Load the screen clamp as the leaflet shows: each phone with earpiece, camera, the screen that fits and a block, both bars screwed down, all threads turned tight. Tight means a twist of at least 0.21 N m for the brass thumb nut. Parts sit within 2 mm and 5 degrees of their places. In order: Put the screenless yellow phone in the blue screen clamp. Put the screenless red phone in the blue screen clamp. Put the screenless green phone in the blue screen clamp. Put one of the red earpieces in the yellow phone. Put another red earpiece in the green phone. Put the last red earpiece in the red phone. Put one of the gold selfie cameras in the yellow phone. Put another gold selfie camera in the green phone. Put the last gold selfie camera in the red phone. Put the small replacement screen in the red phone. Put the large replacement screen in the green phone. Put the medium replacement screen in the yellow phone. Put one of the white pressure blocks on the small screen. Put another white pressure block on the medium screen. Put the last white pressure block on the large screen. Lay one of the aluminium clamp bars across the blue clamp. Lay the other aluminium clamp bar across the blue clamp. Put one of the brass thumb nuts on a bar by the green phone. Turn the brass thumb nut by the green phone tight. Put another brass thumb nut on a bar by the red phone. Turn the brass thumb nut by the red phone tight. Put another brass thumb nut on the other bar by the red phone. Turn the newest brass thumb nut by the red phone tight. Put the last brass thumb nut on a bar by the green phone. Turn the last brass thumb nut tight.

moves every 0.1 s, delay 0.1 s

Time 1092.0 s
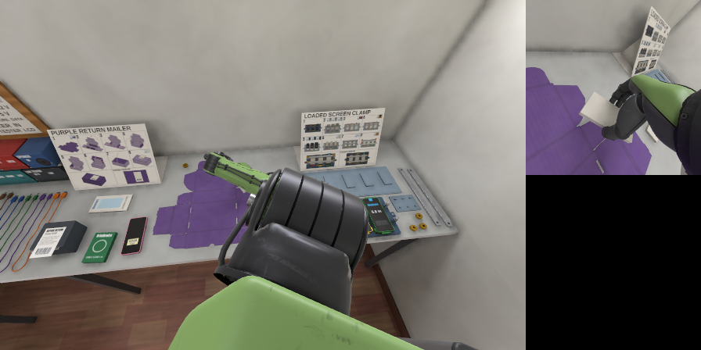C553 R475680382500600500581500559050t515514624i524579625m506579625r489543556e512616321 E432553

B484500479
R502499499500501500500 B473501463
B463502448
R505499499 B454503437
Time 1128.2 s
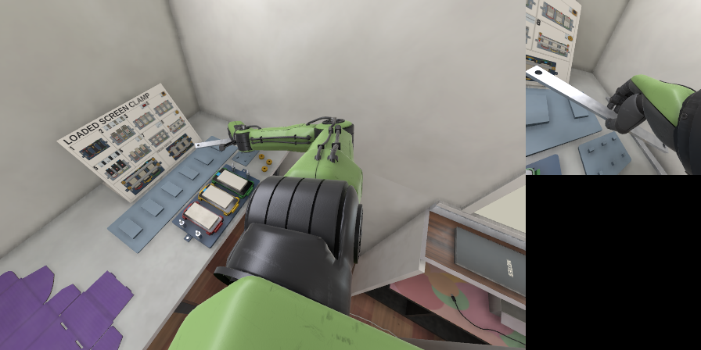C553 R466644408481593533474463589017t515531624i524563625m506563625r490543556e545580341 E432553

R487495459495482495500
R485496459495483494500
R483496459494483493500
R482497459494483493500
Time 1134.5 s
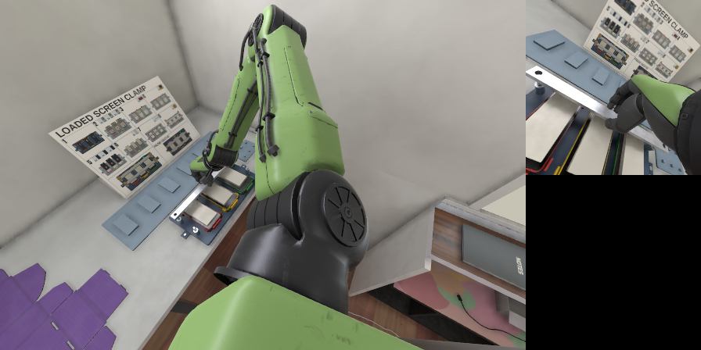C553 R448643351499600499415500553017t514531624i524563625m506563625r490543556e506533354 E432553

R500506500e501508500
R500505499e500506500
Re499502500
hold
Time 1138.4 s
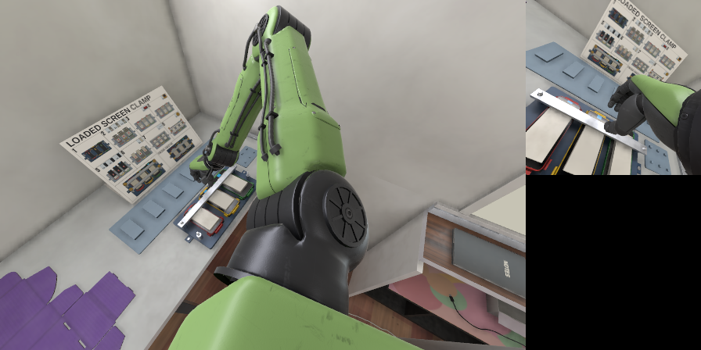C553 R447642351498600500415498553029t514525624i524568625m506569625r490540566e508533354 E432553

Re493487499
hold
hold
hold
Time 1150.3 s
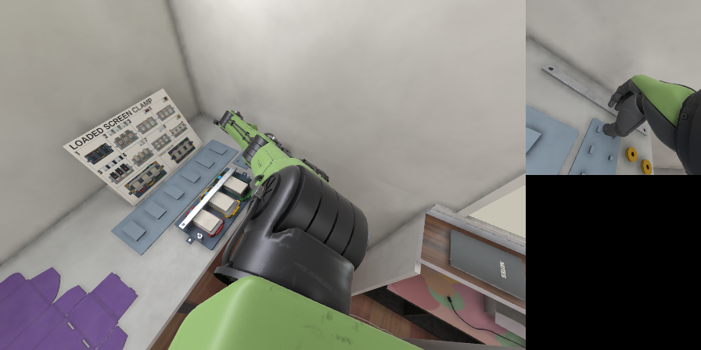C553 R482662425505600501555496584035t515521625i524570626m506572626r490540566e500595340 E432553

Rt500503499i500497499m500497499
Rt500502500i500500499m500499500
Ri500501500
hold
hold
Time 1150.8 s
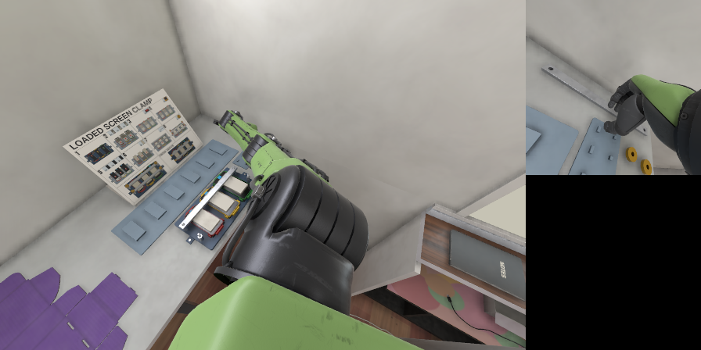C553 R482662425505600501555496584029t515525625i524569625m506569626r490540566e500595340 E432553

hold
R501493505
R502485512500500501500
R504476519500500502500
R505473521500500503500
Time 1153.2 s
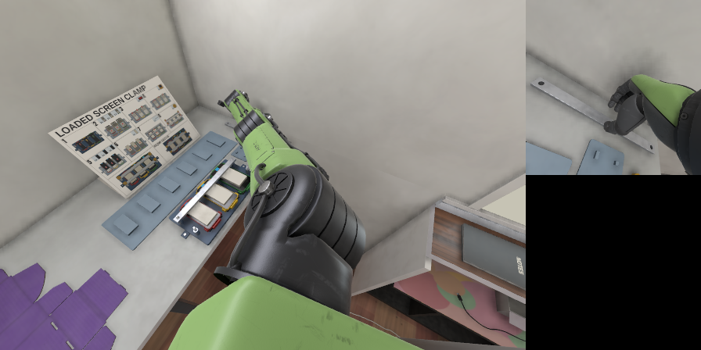C553 R485649436500600500554500584029t515525625i524569625m506569626r490540566e495581347 E432553

R499520501e500523500
R500514500e501518501
Re501509501
hold
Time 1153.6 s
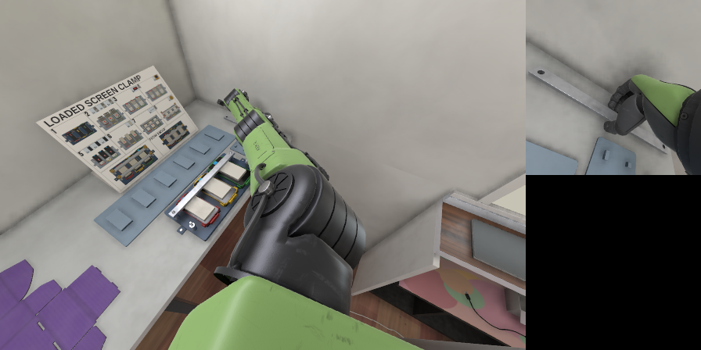C553 R485648437500600500554500584029t515525625i524569625m506569626r490540566e495581347 E432553

hold
hold
Rt500502500i500499500m500498500
Rt500506500i500495500m500494500
R500501500i500495500
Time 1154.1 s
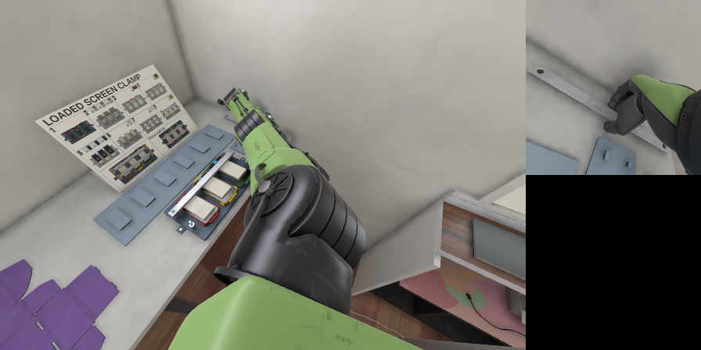C553 R485648437500600500555500584028t515525625i524569625m506568626r490540566e495581347 E432553

Rt500506500i500495500m500494500
Rt500501499i500499500m500498499
Rt501508498i499497499m500496498r500500499
Rt501514496i499494498m500494497r500500497
Rt501518495i499493498m500492497
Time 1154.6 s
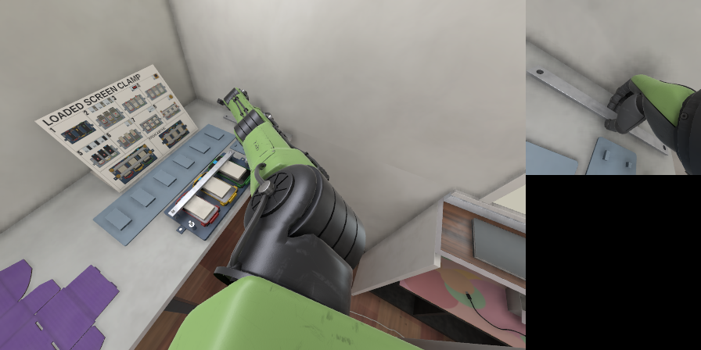C553 R485648437500600500554500584019t515529624i523563625m506563625r490540565e495581347 E432553

Rr500500497
Ri499492498m500491497r500500497
hold
Rr500500497
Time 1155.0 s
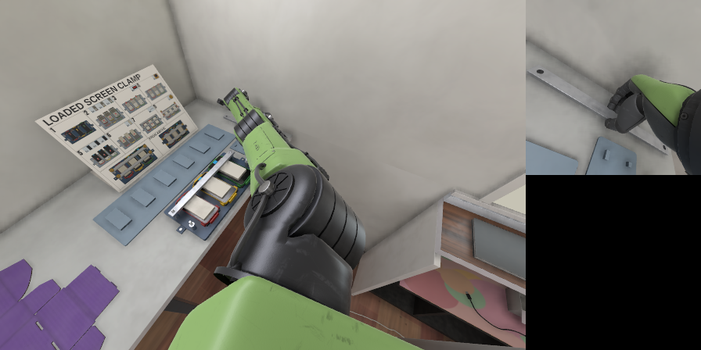C553 R485648437500600500554500584017t515531624i523563625m506563625r491540561e495581347 E432553

Rt501517495
Rr500501497
R500498500
R500493500e500493500
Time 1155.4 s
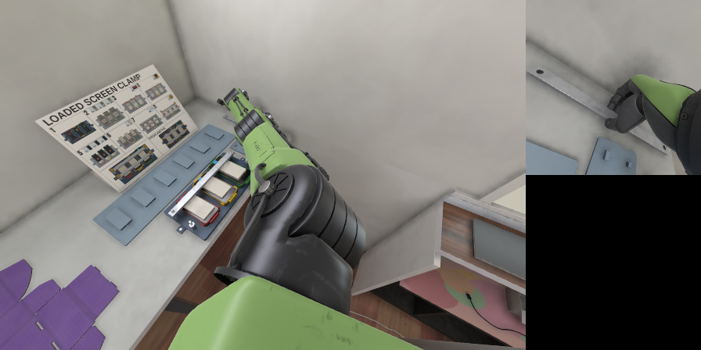C553 R485648437500600500555500584017t515531624i523563625m507563626r490541558e495581347 E432553

R500484500m499491496r499501499e500484500
R500475500e500477500
R500469499e501475501
R500470499r500501499e500475501
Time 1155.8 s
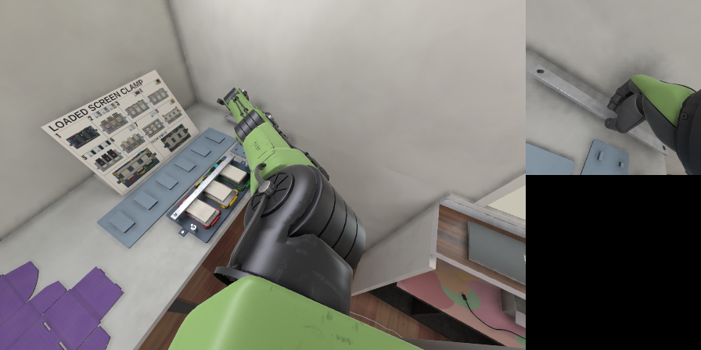C553 R485647437500600500555500584017t515531624i523563625m506563625r490542557e495582347 E432553

R500472499e500475501
R500475499e500476500
R500475499e500476500
R500476499e500476500
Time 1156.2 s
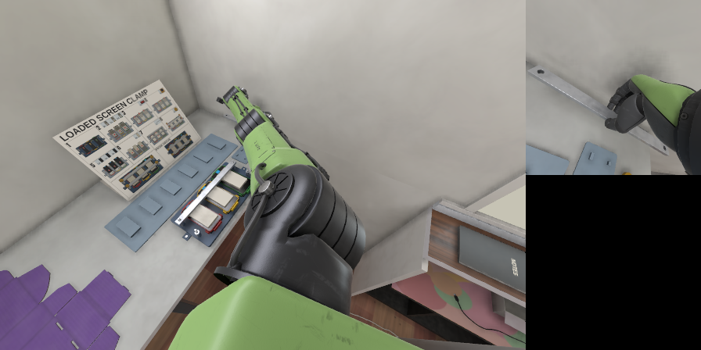C553 R485646437501600500555500584017t515531624i523563625m506563625r490543556e495582347 E432553

R500478499e499477500
R500484499e499480500
hold
hold
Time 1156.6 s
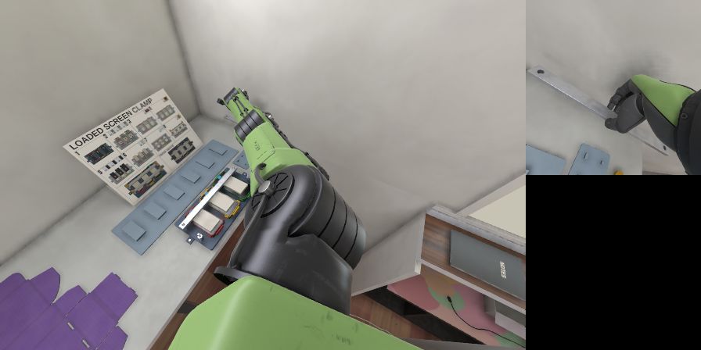C553 R485648437500600500555500584017t515531624i523563625m506563625r490543556e495581347 E432553

hold
hold
hold
R498501500503497498500
R496506499505494496500
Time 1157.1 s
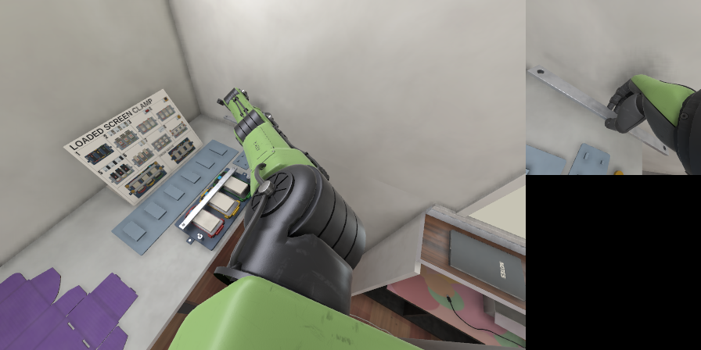C553 R485648436500600500555500584017t515531624i523563625m506563625r490543556e495581347 E432553

R494512495507490494500
R492514491508487494500
R492515486509485494500
R493512483508484495500
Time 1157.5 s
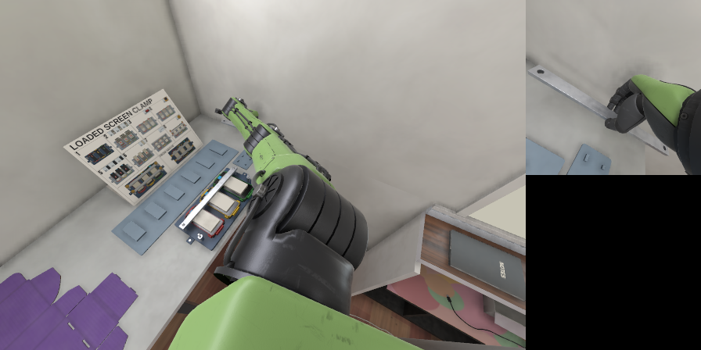C553 R483652435507599510543488590017t515531624i523563625m506563625r490543556e502591343 E432553

R494509481507483496500
R494506480506483496500
R495503478506483496500
R494500477505482497500
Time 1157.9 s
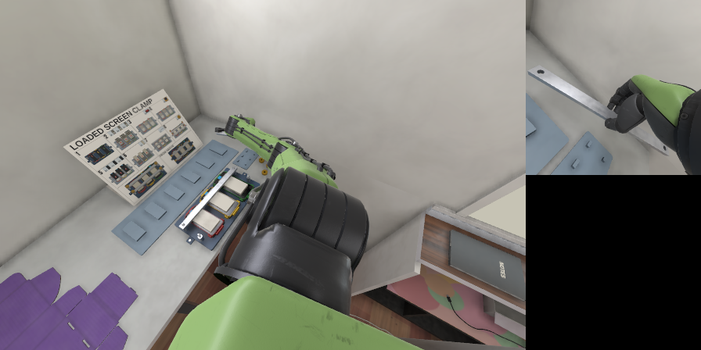C553 R481656428510597523520476595017t515531624i523563625m506563625r490543556e518599338 E432553

R494497475505482497500
R493496473503482497500
R491494470503481498500
R490493468502481498500
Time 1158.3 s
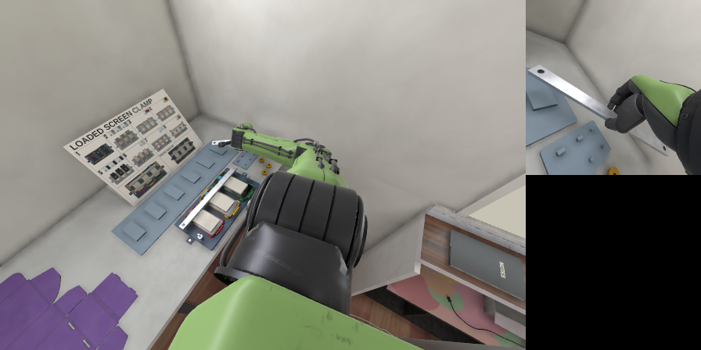C553 R479655418508595532494469595017t515531624i523563625m506563625r490543556e534597336 E432553

R490492465501481498500
R489491462499481498500
R487491458498481499500
R486492456496482499500
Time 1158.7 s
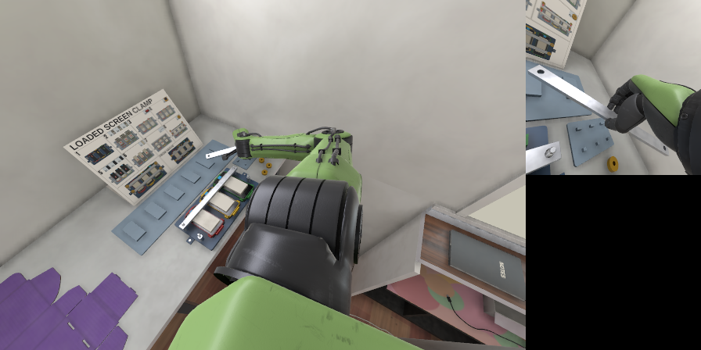C553 R475651405501594535468468589017t515531624i523563625m506562625r490543556e545586338 E432553

R486493453495482499500
R486495452494482498500
R486496450493482497500
R487498450492483497500
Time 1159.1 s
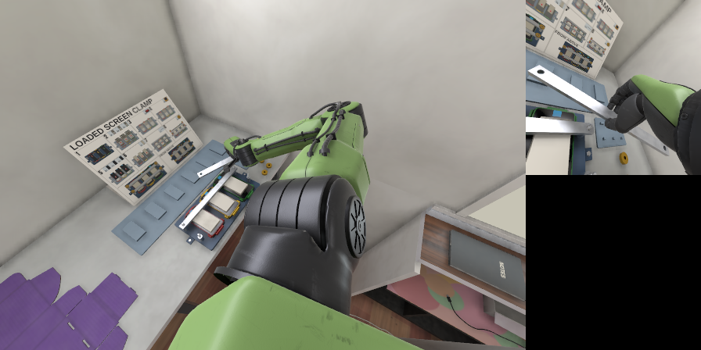C553 R468649386495596528445474579017t515531624i523563625m506563625r490543556e547570343 E432553

R489499449491484497500
R491501449490485496500
R494502448489485496500
R496503450489485495500
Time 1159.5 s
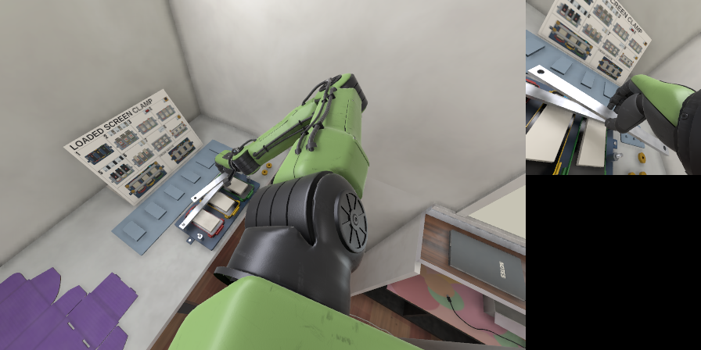C553 R464649364495599515427486567017t515531624i523563625m506563625r490543556e542558349 E432553

R499502457491488495500
R500501467493491496500
R501501478495494498500
R501501486496496499500
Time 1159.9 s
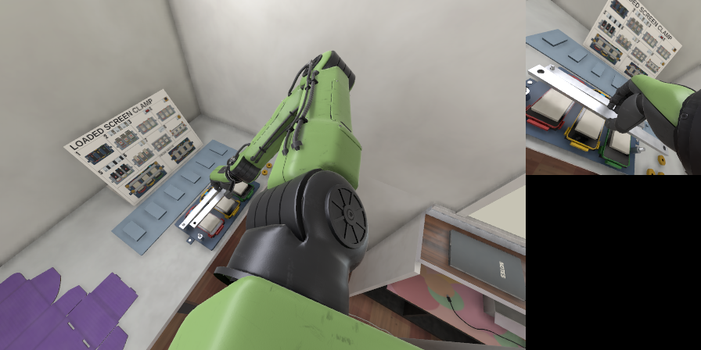C553 R464650346500600502416499554017t515531624i523563625m506562625r490543556e533550352 E432553

R501500493498498499500
hold
hold
hold
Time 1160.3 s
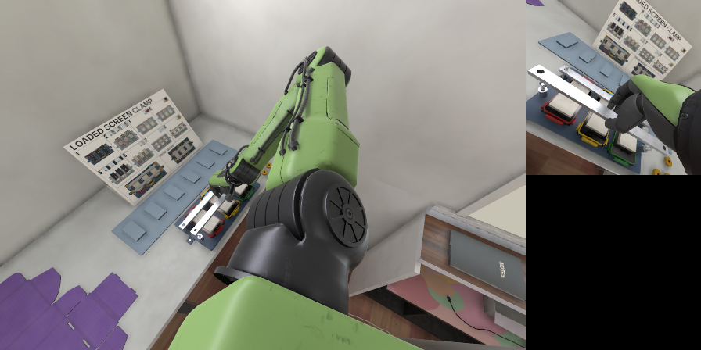C553 R464650342501600499414501551017t515531624i523563625m506563625r490543556e531549353 E432553

hold
R500500500
R500504500e499504500
R500512500e499511500
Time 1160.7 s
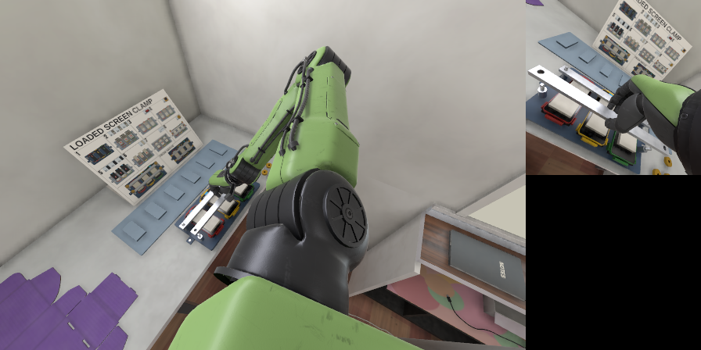C553 R464650342501600499414501551017t515531624i523563625m506563625r490543556e531549353 E432553

R499517499e499517500
R499516499e498516500
R499509500e499509500
R500502500
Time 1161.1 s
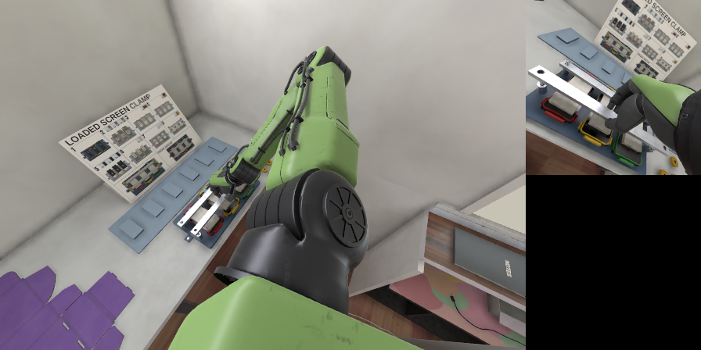C553 R464650342501600499414502551017t515531624i523563625m506563625r490543556e531549353 E432553

hold
hold
hold
hold
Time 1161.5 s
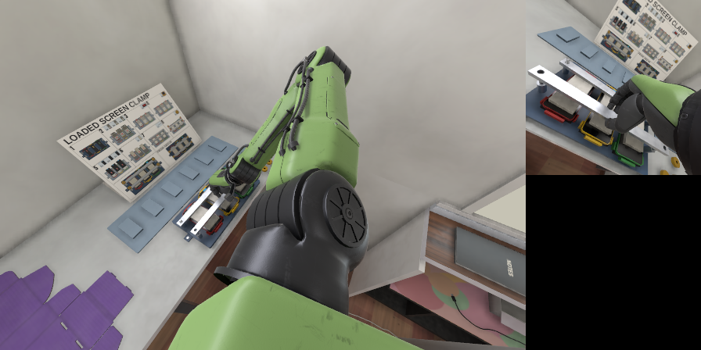C553 R464650342501600499414501551017t515531624i523563625m506563625r490543556e531549353 E432553

hold
hold
R500499499
hold
Rm500492497
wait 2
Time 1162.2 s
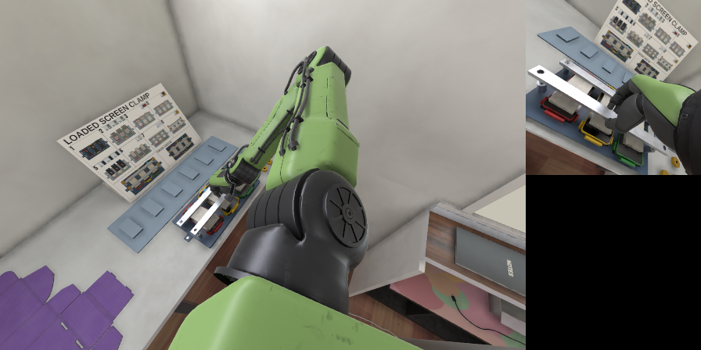C553 R464650342501600499414501551017t515531624i523563625m506563626r490543556e531549353 E432553

hold
hold
hold
R500499499500501500500
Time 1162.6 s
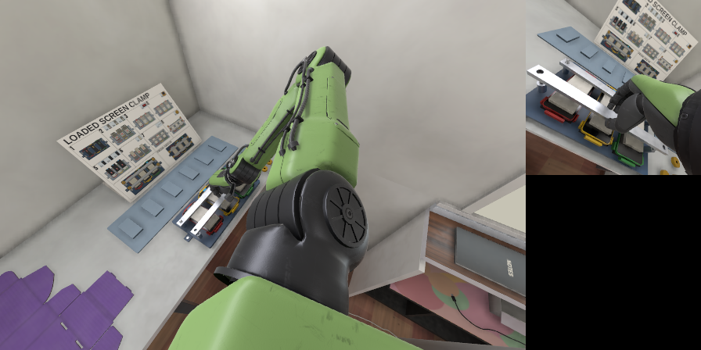C553 R464650342501600499414501551017t515531624i523563625m506563626r490543556e531549353 E432553

hold
hold
R500500500
hold
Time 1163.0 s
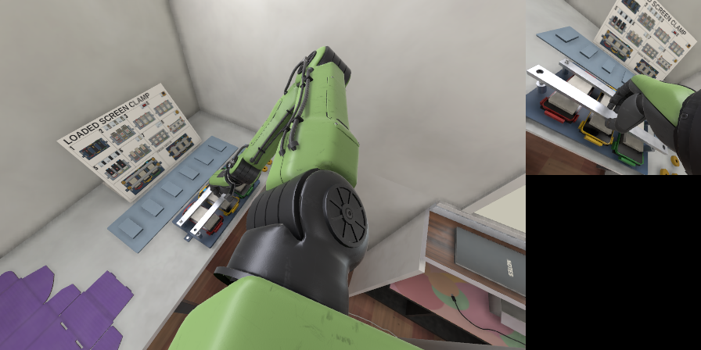C553 R464650342501600499414501552017t515531624i523563625m506563626r490543556e531549353 E432553

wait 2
R500501499
R500504499e500505500
R500507499e499507500
R499505500e499506500
